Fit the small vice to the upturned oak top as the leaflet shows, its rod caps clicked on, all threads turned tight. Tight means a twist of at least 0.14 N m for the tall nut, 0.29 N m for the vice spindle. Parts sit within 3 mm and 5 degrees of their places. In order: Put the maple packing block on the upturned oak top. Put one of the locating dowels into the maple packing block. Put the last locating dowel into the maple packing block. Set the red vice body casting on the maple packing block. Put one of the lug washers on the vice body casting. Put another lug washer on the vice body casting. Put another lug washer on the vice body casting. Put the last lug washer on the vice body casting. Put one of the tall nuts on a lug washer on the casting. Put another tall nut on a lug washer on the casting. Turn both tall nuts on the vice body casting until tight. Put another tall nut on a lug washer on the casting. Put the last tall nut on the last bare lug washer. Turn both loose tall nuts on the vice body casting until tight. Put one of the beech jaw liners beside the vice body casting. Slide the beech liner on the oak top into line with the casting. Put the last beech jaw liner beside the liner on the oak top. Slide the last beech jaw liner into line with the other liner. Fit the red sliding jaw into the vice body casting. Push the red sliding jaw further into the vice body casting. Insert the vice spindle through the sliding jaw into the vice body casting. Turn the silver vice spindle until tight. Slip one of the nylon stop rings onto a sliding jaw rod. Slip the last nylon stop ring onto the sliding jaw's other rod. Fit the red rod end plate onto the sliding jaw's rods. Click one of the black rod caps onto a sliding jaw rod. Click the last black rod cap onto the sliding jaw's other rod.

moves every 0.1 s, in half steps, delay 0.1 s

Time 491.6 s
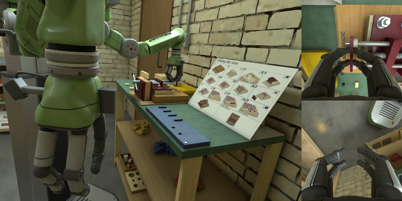C516 R476544307500600501507499600027t518478647i518522647m482522647r482478647e427497364 L539545525501600501406502467002t518508646i518490646m482491646r482509646e471503491

L494500498500500500500t500501500m500499500r500501500
Lt500502500i500499500m500499500r500502500
L496498499t500503500i500499499m500499499r500502500
L497482500t500507500i500496499m500496499r500506500
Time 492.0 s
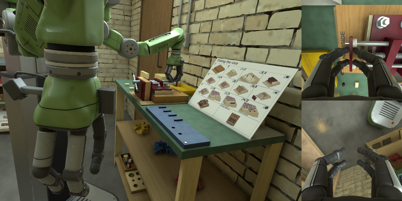C516 R476544307500600501507499600027t518478647i518522647m482522647r482478647e427497364 L539545524502600501406502467008t518510646i518487647m482487647r482511646e471503491

L498462503500498500500t500513500i500489499m500489499r500511500
L499454514498492493500i500489500m500488500r500511501
L500462530495486486500i500493500m500492500
L498480553489474472500m500498500
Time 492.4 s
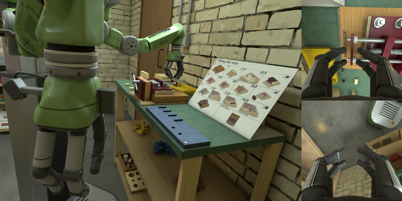C516 R476544307500600501507499600027t518478647i518522647m482522647r482478647e427497364 L539538526504600500407504463029t518522646i518477646m482478646r482520646e471500492

L497498570484460458500
L491516576478454449500i500501501r500501500
L488524573475454446500
L486528569471456446500
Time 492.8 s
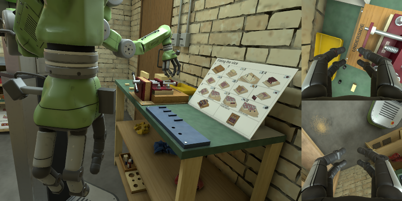C516 R476544307500600501507499600027t518478647i518522647m482522647r482478647e427497364 L539538540535593492425523437031t518523646i518477646m482477646r482523647e465504495

L487530568468456446500
L487534568463458445500
L487538568459462447500
L487542568457468448500
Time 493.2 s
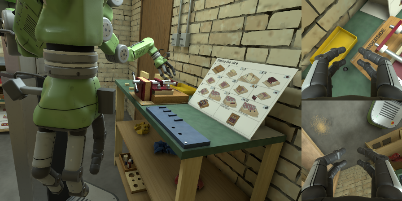C516 R476544307500600501507499600027t518478647i518522647m482522647r482478647e427497364 L538544554570570487458525413030t518523646i518477647m482477646r482523647e457511496

L487546565455472449500
L488550556458478456500
L489550544466484465500
L492542527480490477500
